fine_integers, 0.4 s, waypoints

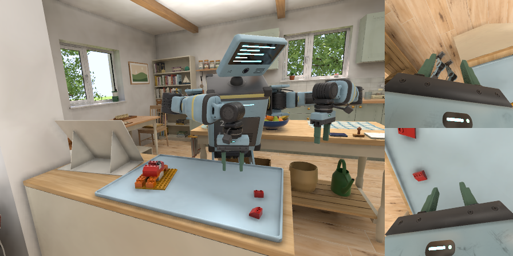R 577 -85 102, -1 -1 -100, -11 -99 1, 50. L 409 320 152, 1 1 -100, 57 -82 -1, 60. Base. Camera 1280 -174 407, -98 -8 -21, -7 100 -5
57671,-8486,10236,31298,-1751,-139,5040,40906,31967,15160,-29881,-9399,-151,5961,0,0,0

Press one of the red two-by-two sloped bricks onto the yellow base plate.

61089,137,4852,31359,-1622,2,5040,40906,31984,15157,-29895,-9402,-145,5961,-10,-13,-3
